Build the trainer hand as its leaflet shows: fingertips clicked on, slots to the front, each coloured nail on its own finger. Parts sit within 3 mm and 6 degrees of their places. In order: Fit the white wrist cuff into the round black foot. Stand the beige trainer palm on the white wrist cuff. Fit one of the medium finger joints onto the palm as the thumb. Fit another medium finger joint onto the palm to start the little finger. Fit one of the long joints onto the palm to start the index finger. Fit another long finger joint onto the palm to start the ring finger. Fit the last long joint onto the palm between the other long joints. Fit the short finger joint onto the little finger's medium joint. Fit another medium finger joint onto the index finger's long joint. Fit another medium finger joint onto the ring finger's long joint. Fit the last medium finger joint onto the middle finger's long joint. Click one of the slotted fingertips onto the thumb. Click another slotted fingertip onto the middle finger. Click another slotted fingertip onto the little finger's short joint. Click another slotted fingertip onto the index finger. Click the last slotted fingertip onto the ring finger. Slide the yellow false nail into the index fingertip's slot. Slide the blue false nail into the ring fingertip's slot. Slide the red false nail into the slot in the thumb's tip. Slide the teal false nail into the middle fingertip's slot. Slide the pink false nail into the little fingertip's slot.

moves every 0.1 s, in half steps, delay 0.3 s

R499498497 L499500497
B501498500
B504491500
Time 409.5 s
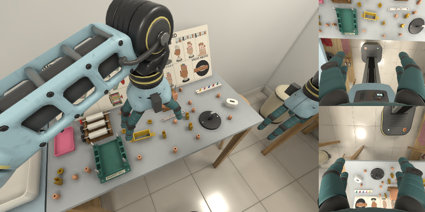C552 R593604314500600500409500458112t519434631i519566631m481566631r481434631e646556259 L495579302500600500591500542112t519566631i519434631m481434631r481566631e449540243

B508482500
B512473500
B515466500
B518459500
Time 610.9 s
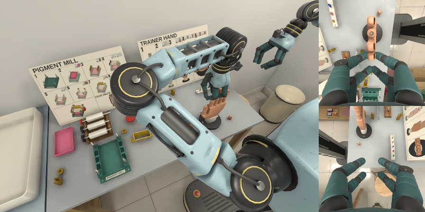C552 R613610396454587480460500591026t518479631i519521631m481521631r481479631e698583365 L549614353501600503539502408010t518512630i519486630m481495630r481505630e487558306

L499490496
hold
hold
hold
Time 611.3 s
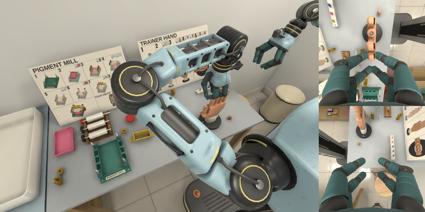C552 R613610396454587480460500591026t518479631i519521631m481521631r481479631e698583365 L549613353500600502539502408010t518512630i519486630m481495630r481505630e488558306

hold
L499502498
L500504497t500486494i500524488m500521487r500479488
L499504496t500495498i500508497m500508496r500492496
L499502496t500501500i500499500m500499500r500501500
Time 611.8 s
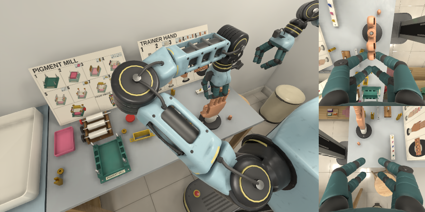C552 R613610396454587480460500591026t518479631i519521631m481521631r481479631e698583365 L549612353500600502539502408010t518512630i519486630m481495630r481505630e488557306

Lt500503500i500497500m500497500r500503500
Lt500505500i500496500m500495500r500505500
Lt500509500i500492500m500487500r500512500
Lt500506500
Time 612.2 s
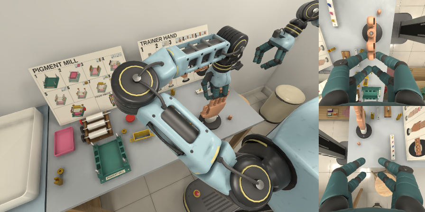C552 R613610396454587480460500591026t518479631i519521631m481521631r481479631e698583365 L549613353500600502539502408014t518514631i519484631m481494630r481507630e488558306

Lt500502500i500497500m500490500r500509500
R498500497500498500500 L499496498i500502500r500505500
R491504489502494496500 L499480498
R486510478504490492500 L495460497r500501501
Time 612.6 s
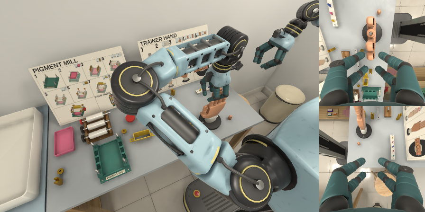C552 R613610396454587480460500591026t518479631i519521631m481521631r481479631e698583365 L549613353500600502539502408029t518522631i519476631m481483631r481517630e488558306

R474518464507482487500 L470450491t500500501
R463524453511474481500 L436450484m500500501e472494451
R454530442513468477500 L400470477e454512429
R451534437516466475500 L374492472497500500500e445528414
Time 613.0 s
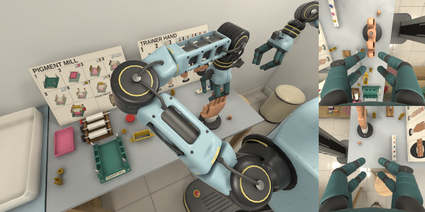C552 R611611395457588479456500590026t518479631i519521631m481521631r481479631e697583366 L549610353500600502539502408025t518521631i519479631m481479631r481521631e488557306

R449536435519464475500 L360508467e444542406
R449536435520464477500 L357514467e450548404
R451536434520464477500 L356516465e459550405
R451536434521464478500 L357518467498500501500e470544409
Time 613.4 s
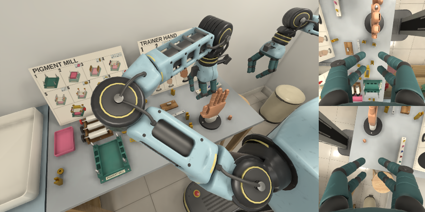C552 R605616386472594480442500581026t518479631i519521631m481521631r481479631e691583372 L533605350501600502539501408025t518521631i519479631m481479631r481521631e481558296

R453536433522464480500 L367518470
R451540434522464483500 L382516473
R456554438520466484500 L409512478
R461572444520470487500 L436508484
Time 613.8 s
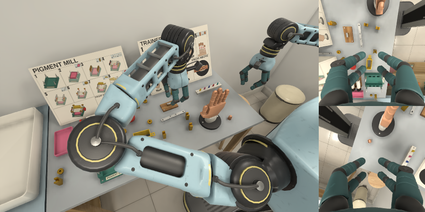C552 R597622376488598487426500568026t518479631i519521631m481521631r481479631e680583380 L510608345502600501539500408025t518521631i519479631m481479631r481521631e474566280

R475594461514478492500 L464504490
R487606477e471536508
R497608490
R502600496 L502498499498500501500
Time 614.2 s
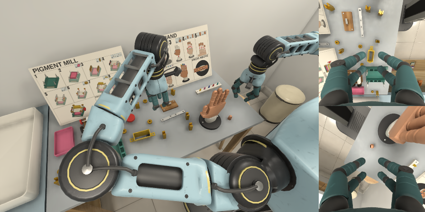C552 R590632367499600498415501553026t518479631i519521631m481521631r481479631e665584386 L495610342502600501539500408025t518521631i519479631m481479631r481521631e472571271

R503580498501500502500 L502498499
R504558499
R504534499
hold
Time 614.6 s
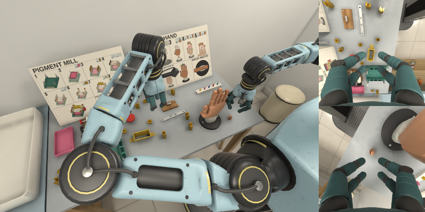C552 R588647365501600499413501550026t518479631i519521631m481521631r481479631e661590387 L494610342501600501539500408025t518521631i519479631m481479631r481521631e472572270

hold
hold
R502500499
hold
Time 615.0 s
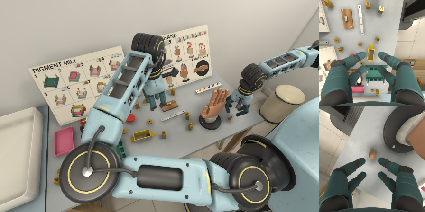C552 R589655365500600500413500550026t518479631i519521631m481521631r481479631e661593387 L494610342501600500539500408025t518521631i519479631m481479631r481521631e472572270

hold
hold
L504498499
hold
hold
R503500500 L504498499
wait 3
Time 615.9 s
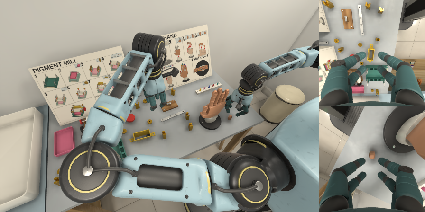C552 R589655365500600500413500550026t518479631i519521631m481521631r481479631e661593387 L494610342501600500539500408025t518521631i519479631m481479631r481521631e472572270

R502512499500502500500
R500524497500504500500
R500536497
R502540499
R502540499
R502532499
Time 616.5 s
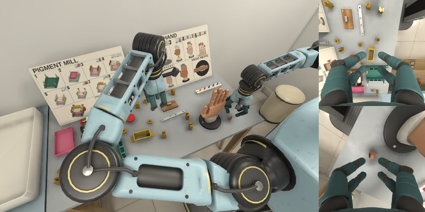C552 R589656365500600500414500550026t518479631i519521631m481521631r481479631e661594386 L495610342501600500539500408025t518521631i519479631m481479631r481521631e472571270

R503522498
hold
hold
Rt500505500i500496500m500495500r500505500
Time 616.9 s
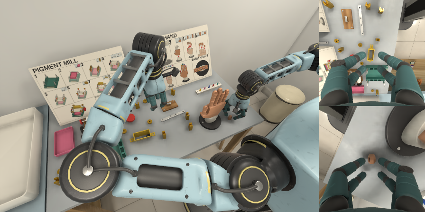C552 R588663365500600500414500552026t518479631i519521631m481521631r481479631e661597386 L495610342501600500539500408025t518521631i519479631m481479631r481521631e472571270

hold
Rt500505500i500496500m500495500r500505500
Rt500505500i500496500m500495500r500505500
Rt500505500i500496500m500495500r500505500
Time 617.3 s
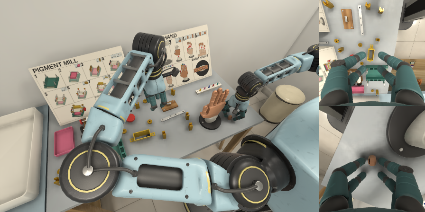C552 R589664365500600500414500552025t518480631i519521631m481521631r481480631e661598386 L495610342501600500539500408025t518521631i519479631m481479631r481521631e472571270

Rt500506500i500496500m500495500r500505500
Rt500500499i500501500m500495500r500505500
Rt500499499m500495500r500505500
Rm500495500r500505500
